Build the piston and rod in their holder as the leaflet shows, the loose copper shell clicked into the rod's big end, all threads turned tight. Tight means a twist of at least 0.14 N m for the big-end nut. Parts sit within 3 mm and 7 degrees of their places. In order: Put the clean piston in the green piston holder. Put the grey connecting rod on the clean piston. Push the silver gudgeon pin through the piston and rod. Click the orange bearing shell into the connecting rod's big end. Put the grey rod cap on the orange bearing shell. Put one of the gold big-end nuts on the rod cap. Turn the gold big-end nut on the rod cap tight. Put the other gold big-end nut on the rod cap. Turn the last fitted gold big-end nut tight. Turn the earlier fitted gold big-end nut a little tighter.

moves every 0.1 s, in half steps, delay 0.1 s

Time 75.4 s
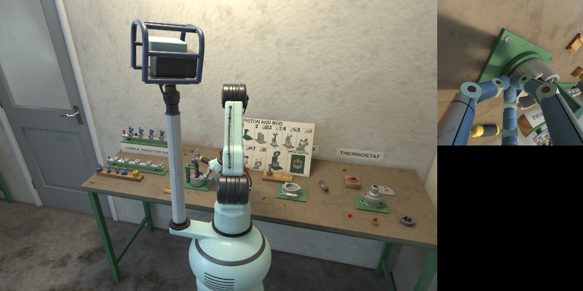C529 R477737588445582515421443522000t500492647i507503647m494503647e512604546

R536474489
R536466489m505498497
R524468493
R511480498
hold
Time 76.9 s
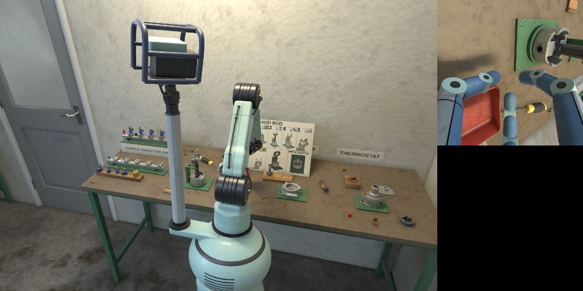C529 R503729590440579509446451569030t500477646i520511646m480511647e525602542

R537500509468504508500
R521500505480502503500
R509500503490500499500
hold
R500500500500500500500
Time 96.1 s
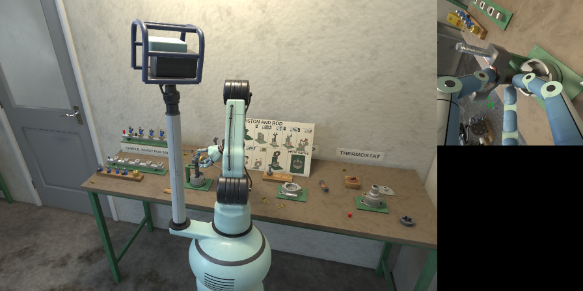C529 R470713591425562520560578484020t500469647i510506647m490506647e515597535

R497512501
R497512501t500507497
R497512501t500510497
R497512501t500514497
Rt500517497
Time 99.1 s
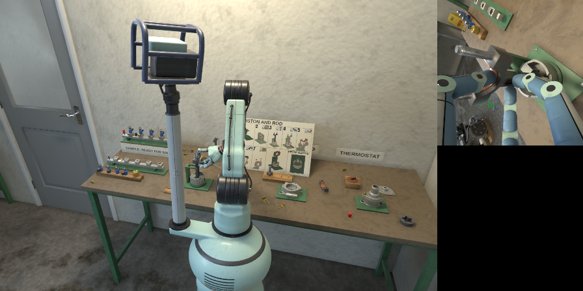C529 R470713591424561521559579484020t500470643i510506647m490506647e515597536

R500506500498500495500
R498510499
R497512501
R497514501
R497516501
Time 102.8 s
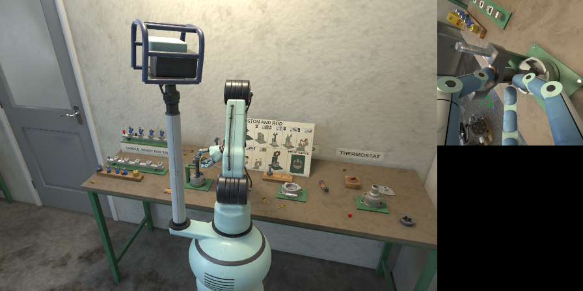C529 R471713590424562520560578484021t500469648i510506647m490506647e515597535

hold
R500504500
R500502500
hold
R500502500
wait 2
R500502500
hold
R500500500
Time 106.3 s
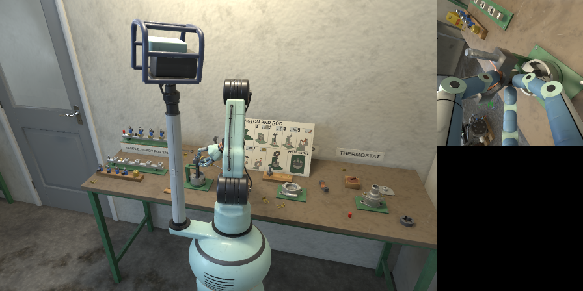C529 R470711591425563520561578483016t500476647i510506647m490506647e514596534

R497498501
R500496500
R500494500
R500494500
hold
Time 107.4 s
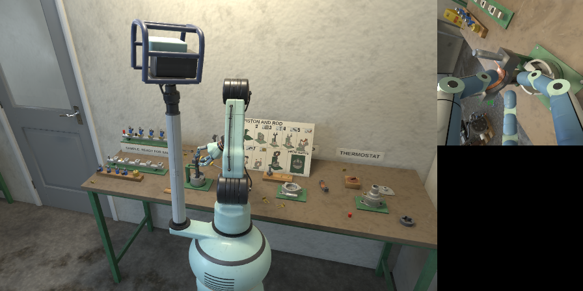C529 R470709591427566517563575482035t500471647i521512647m480512647e514594532

R498480499490498469500
R498478499492500461500
R494478498490500461500
R491482501488498462500
R490488505486496461500
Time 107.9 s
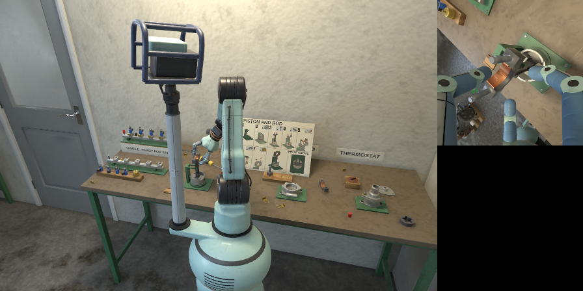C529 R470704590449586509583551477056t500464647i531518647m469518647e509589522

R488494504486496461500
R488496504492500463500
R489498502497504465500
R491498501499504472500
R496498501502504482500
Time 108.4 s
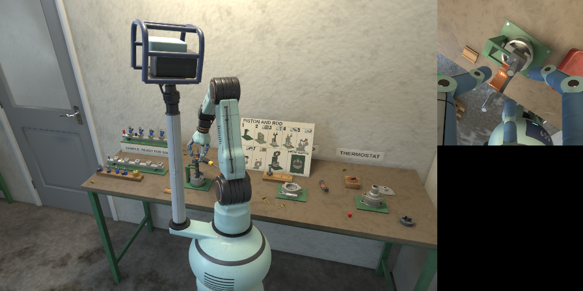C529 R467702592482598500595518475056t500464647i531518647m469518647e502590523

R497498501504502489500
R498500499503502491500
R498500499
hold
hold
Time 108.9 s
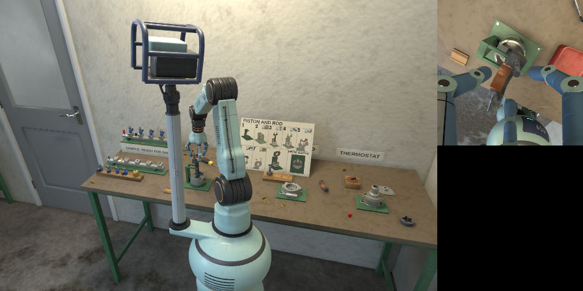C529 R466702592493600503596507473056t500464647i531518647m469518647e500590523

hold
R499510502499500497500t500504499i496497499m505497499
R497518501498500495500t500513497i484491495m516491495
R497522503t500505499i494497498m506496498
R497520503499502497500t500513496i484491494m515491494
R499512502499502497500t500496501i506503502m494503502
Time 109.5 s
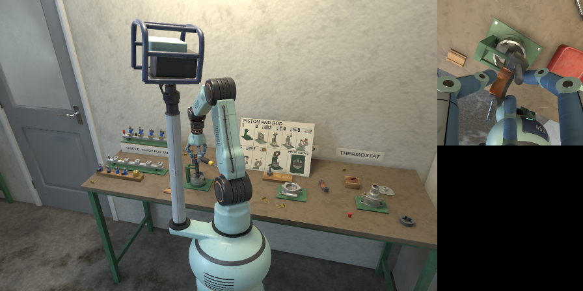C529 R466705592496600501596505473035t500473645i522513644m479512644e499592526

Rt500495502i507504503
Rt500491503m490506504
Rt500497501
Rt500505500i496498500m503498500
Rt500511500i496498500
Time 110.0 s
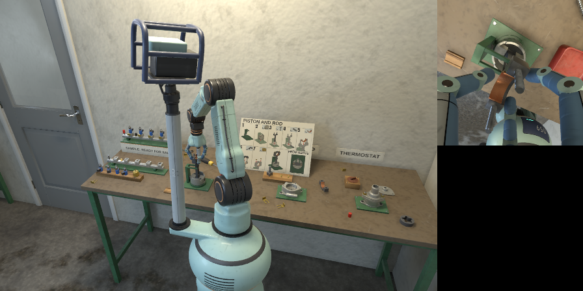C529 R466706592497600501596503472046t500468647i527515647m473516647e498592527

Rt500505500i496497500m505497500
Rt500505500i496498500m504498500
Ri496498500m504498500
Rt500501500i499500500m501500500
Rt500504498i495497498m505497498
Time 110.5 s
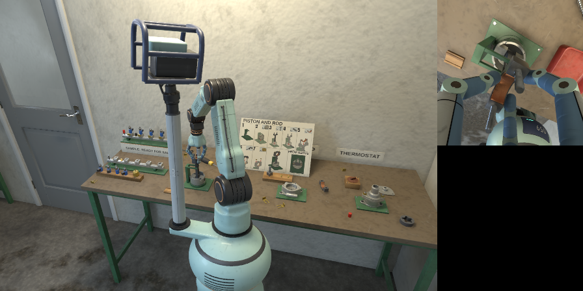C529 R466706592497600501596503472031t500478647i521512647m479512647e498592527

Rt500507498i493495497m508495497
Rt500506498
hold
Rt500504499i496497499m504497499
Rt500503499i498498499m502498499
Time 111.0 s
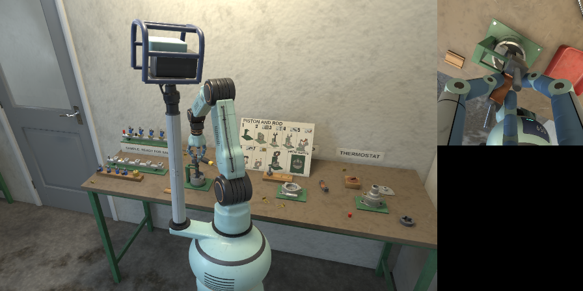C529 R466706592497600501596504472018t500482645i515509644m486509644e498592527

Rt500502500i499499500m500498500
Ri500499500m499499500
R502498501t500501500
R503494499t500499500i501500500m499500500
R505490498t500497500i503501500m498501500
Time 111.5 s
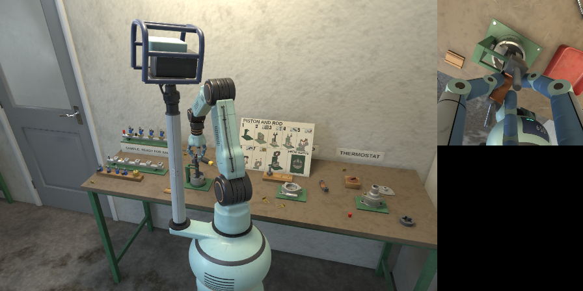C529 R466706592496600501596504472018t500482646i514509645m486509645e498592527

R510490497501500504500t500495500i505502500m496503500
R517494495502498513500t500489500i509505501m490505501
R522500493505498523500i509505501m490505501
R522502493507500522500t500493500i507504501m492504501
R518502496509500518500t500497501i504502501m496502501
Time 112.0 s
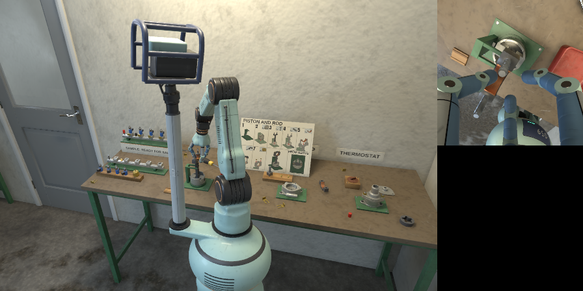C529 R470704591485599503595515473040t500472646i524514646m476514646e502590523

R509502499505500510500
hold
R500500500m499500500
hold
hold
R503502499
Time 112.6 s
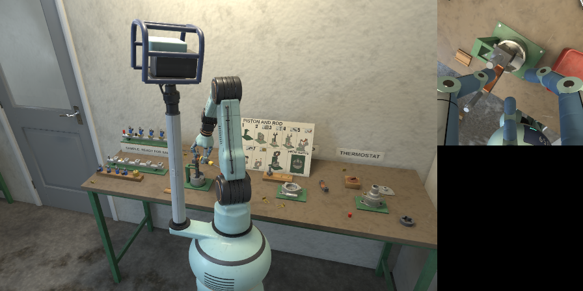C529 R472705591479598506594522473045t500469647i526515646m473515646e505589521

R504504499
R502506501
R500506500
R500506500
R500508500
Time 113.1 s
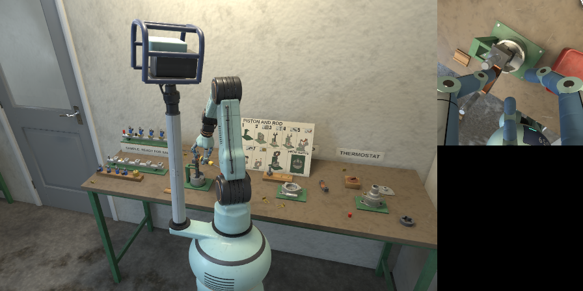C529 R472706591479598506594522473045t500469647i526515646m473515646e505589521

R500508500
R500508500
R500508500t500499500
R500510500
R500510500
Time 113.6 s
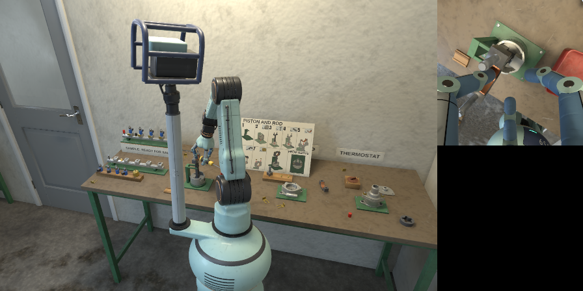C529 R472707591478597507594523473045t500469646i526515646m473515646e505589522

hold
Rt500500501
hold
R500506500
R501492498
R505474498t500500501
R518458496
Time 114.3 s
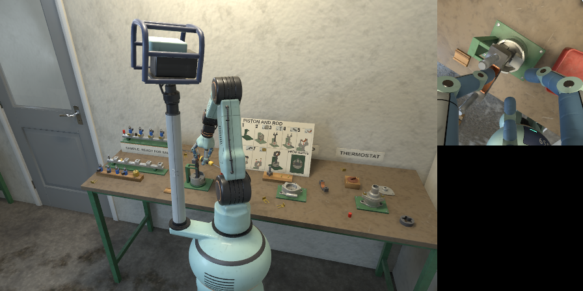C529 R472705590478597506594523473046t500469647i526515646m473515646e505589521

R533454490
R533462490t500500499
R524474493
R511488498
hold
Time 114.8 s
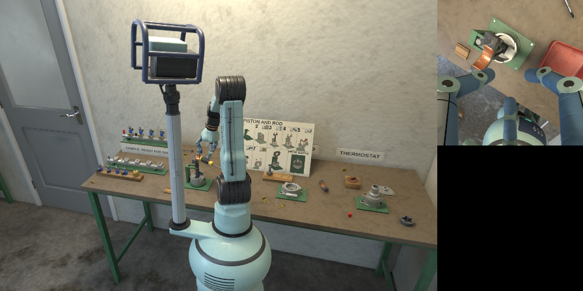C529 R479696589479598507594522473046t500469646i526515646m473515646e508586513

hold
Rt500499500i510506500m490506500
Ri519511501m481511501
Ri519511501m481511501
Ri516509500m485509500
Ri509505499
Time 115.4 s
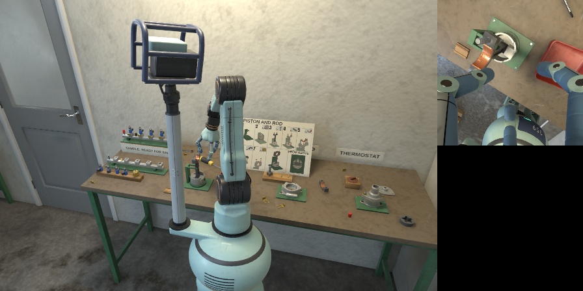C529 R479696588479598506594522473073t500468646i544525648m456526648e508586513

hold
hold
hold
hold
R526500498508494496500
R555500494516488491500
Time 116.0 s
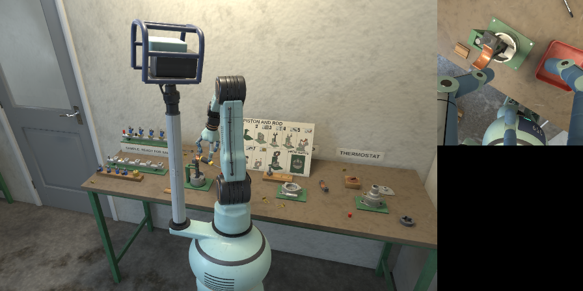C529 R480696589479598507594522474082t500468646i550529647m450529647e508586513

R586500490524480485500
R606500486531472479500
R617500486531468471500
R621502487527466465500
R620504489520460460500
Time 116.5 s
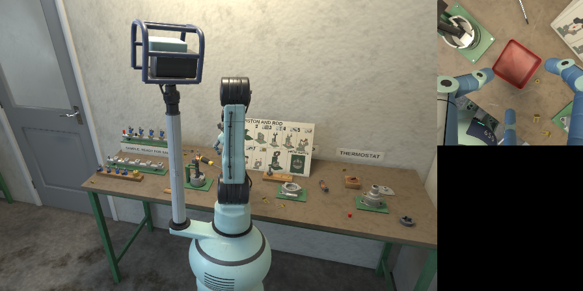C529 R507695586493596528600506502083t500468646i550529647m450529647e511583499

R623504488514452454500
R623506488505444449500
R623508488498438444500
R624510490489432441500
R622510490483428441500
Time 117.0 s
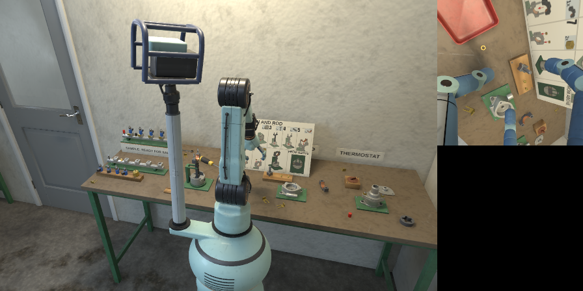C529 R541697583518591537579464550083t500468646i550529647m450529647e511583495

R620512491476426443500
R616510490469426443500
R615510492464426445500
R611510492459428448500
R611512492456428451500
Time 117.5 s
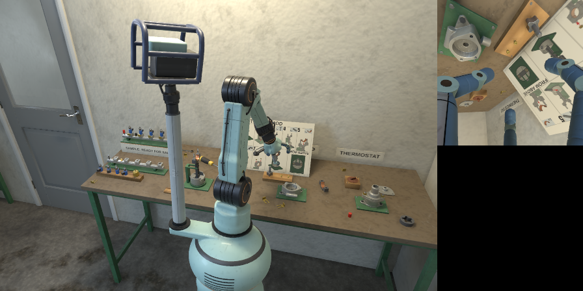C529 R573701580538586533505463593083t500468646i550529647m450529647e516584504

R611512492453428452500
R608516493448430454500
R604520494443430457500
R601526495439432462500
R599534496437436463500
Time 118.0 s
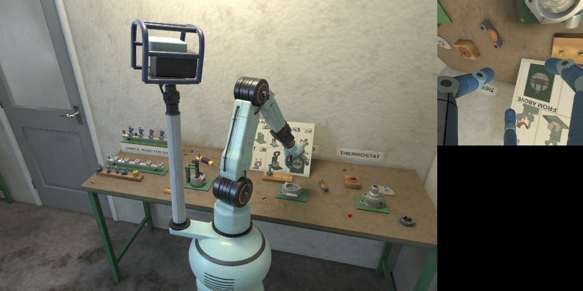C529 R602706577553582524438518576083t500468646i550529647m450529647e527589516

R592550496432440464500
R582566497430444463500
R569584497435450460500
R557592501446454460500
R545574505468468470500
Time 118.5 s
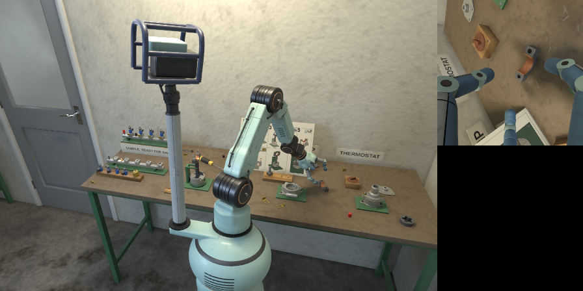C529 R624724574570571508429569508083t500468646i550529647m450529647e544603533

R532548505486484485500
R518524502496494492500
hold
hold
hold
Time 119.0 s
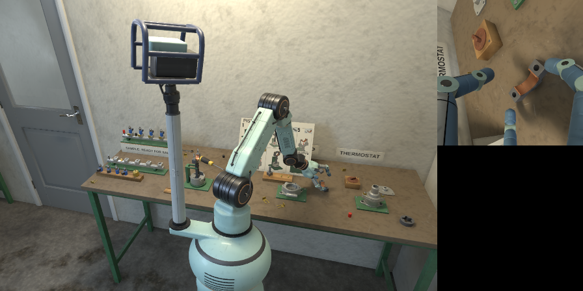C529 R630733575576564509436577493083t500468646i550529647m450529647e553614541

R505514498497504501500
R513528494497506501500
R518528498
R519518500
R511508500
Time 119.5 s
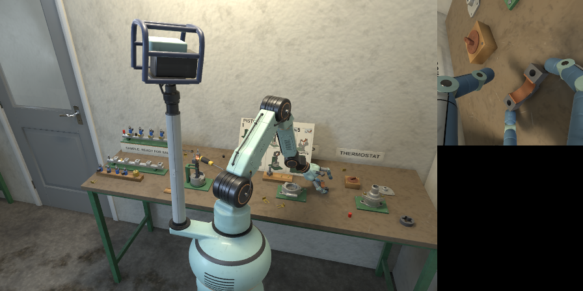C529 R633737574576564506436577494083t500468646i550529647m450529647e555618543

hold
R500500500
hold
Ri492495500m509494500
Ri486492500m514491500
Ri486492500m514492500
Ri486493499m514493498
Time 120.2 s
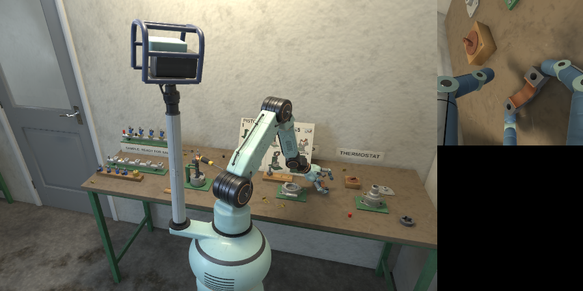C529 R634738574576564506436577494074t500468646i545525647m455525647e556619543

Ri485494498m515494498
Ri485496498m515495498
Rm515497498
hold
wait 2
R502486501494508500500
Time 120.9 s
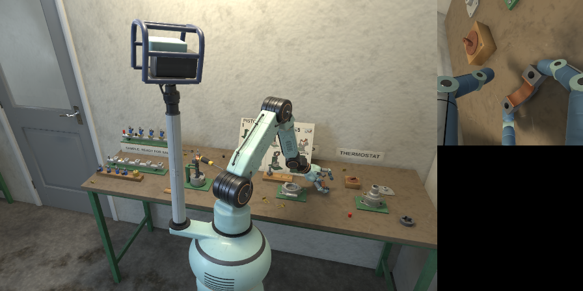C529 R634738574576564506436577494071t500468646i544522647m456522647e556619543

R501478503484516503500
R501486503476522513500
R503498503471528522500
R504506506471528528500
R503510503482522547500
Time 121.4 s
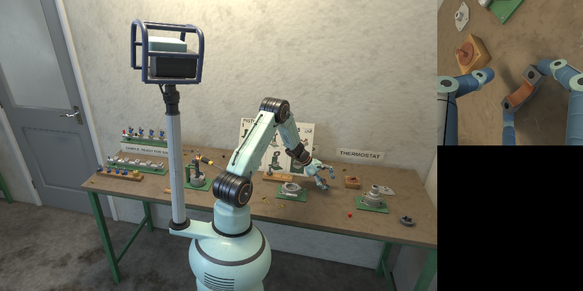C529 R635735574568571480427568493071t500468646i544522647m456522647e555621546

R506508502492514565500
R508506501513500570500
R509510499533488569500
R510510497539484558500
R510514497535486550500
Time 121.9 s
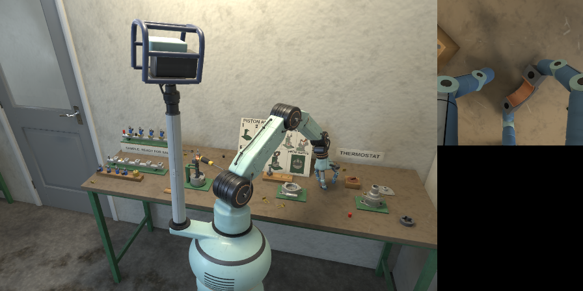C529 R636739574518597486402518496071t500468646i544522647m456522647e566626541

R511516500523490538500
R511516500509496522500
R509514499502500511500
R511510498
R511510498500500500500
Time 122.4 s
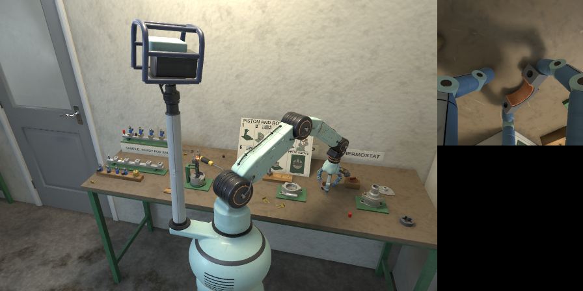C529 R638743575494600500401494491071t500468646i544521647m456521647e576635536

R511512500499500496500
R506506500500500481500
R498500499502502463500
R492498497503502456500
R491498497502500458500
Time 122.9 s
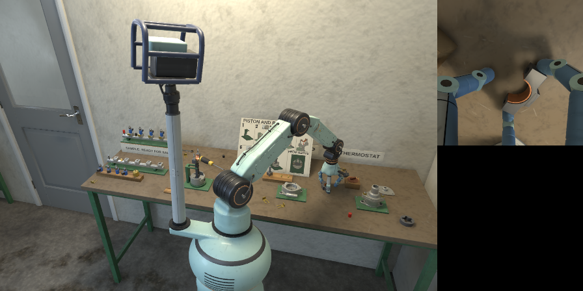C529 R640744575513599501401513492070t500468646i544521647m456521647e574631536

R492498497503500461500
R495500496503500461500
R495500496502500463500
R494500498502500469500
R496502501501500473500
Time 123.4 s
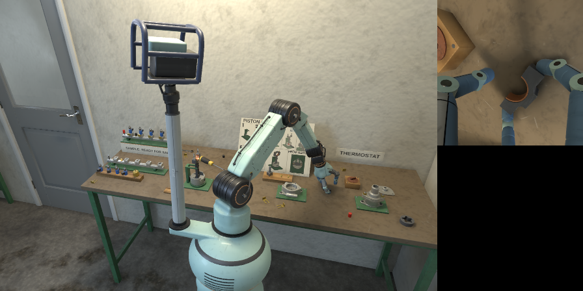C529 R638742574546589503411546493070t500468646i544521646m456521647e564620538

R496502501501500473500
R496502499503500473500
R497500501503500473500
R497500501504500472500
R496500501504498472500
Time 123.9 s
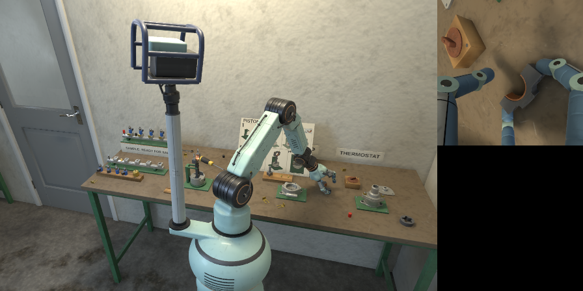C529 R637742574565576505424565494070t500468646i544520646m456520647e560620541

R497500503504498482500
R499496502
R502480501
R500466500
R500464500
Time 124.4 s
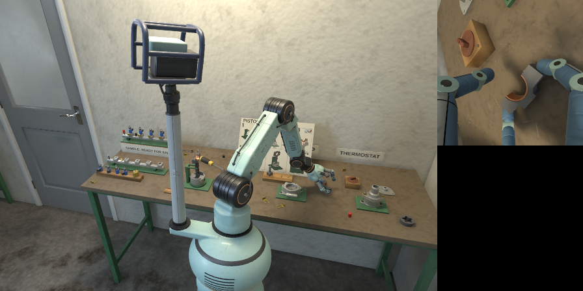C529 R637739574572569507432573494070t500468646i544521647m456521647e558620542

R498474499
R500486500
hold
hold
R500498500500502500500
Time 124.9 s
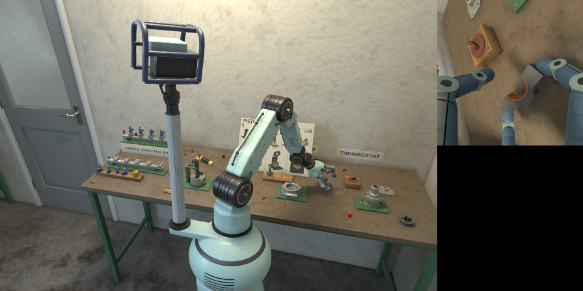C529 R637734574572569507432573494070t500468646i544521647m456521647e556616540

R497496501506510502500
R495494502513522507500
R492488506522538510500
R489482507531552513500
R487480508539562516500
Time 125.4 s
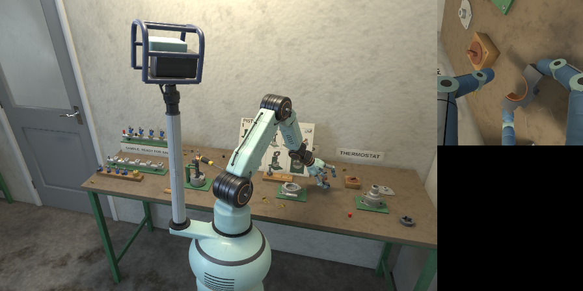C529 R636732575570572500429568519070t500468646i544521647m456521647e555615541

R487480508543568517500
R487480508545570518500
R485480507545568518500
R485478507547568518500
R487478508547568517500
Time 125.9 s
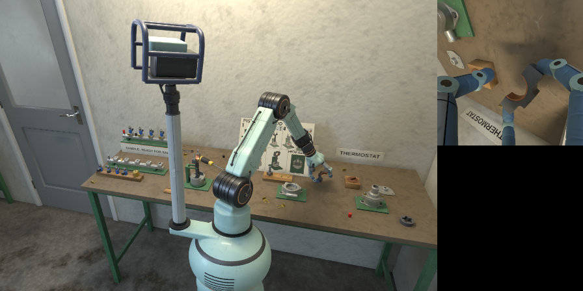C529 R632727577554584492455537581070t500468646i544521647m456521647e553613539

R487478508547568517500
R485478507547566517500
R485476507548566515500
R483476507548566515500
R480474508550566515500
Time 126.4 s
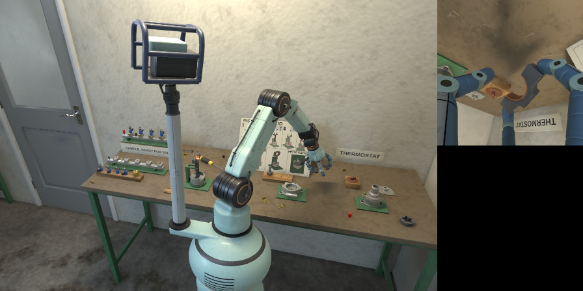C529 R627721580540592502515491599070t500468646i544521647m456521647e552608534

R478472507550564515500
R476466508550564515500
R473462512549564517500
R469458515549566517500
R464452517549566517500
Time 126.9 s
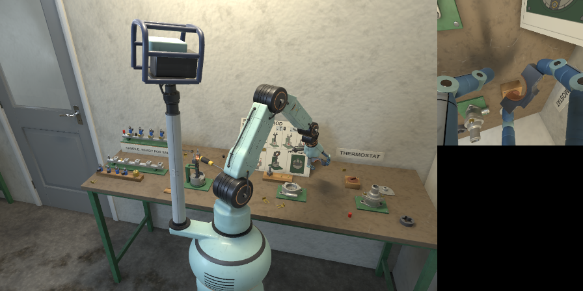C529 R621712583534591524571458557070t500468646i544521647m456521647e547600526

R452438521548562519500
R442424526548560521500
R436416531543556522500
R433412534541552521500
R433410534541546523500
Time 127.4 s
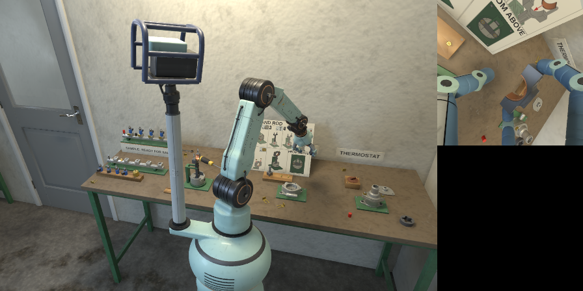C529 R606692591538583542592463489070t500468646i544521647m456521647e532591516

R433410534538542526500
R438414531531536526500
R443422529528530523500
R456442523521522518500
R472464513512512513500
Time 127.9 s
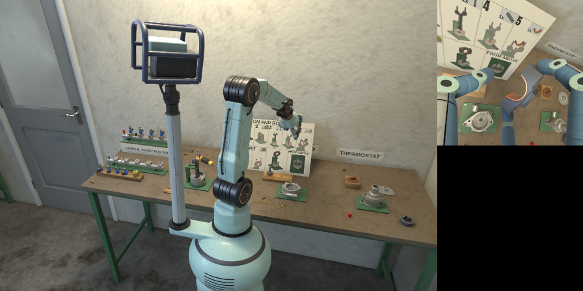C529 R590669600538576553586492450070t500468646i544521647m456521647e518584504

R488482509
hold
R500500500500500500500
hold
hold
hold
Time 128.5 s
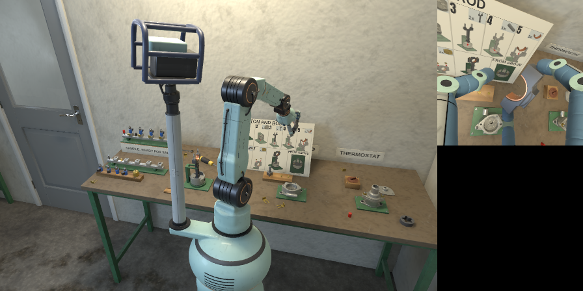C529 R587666601537575555584498446070t500468646i544521647m456521647e516584502

B500501500
B500504500
B499507500
B499510500
R498498499 B499513500
B498515501
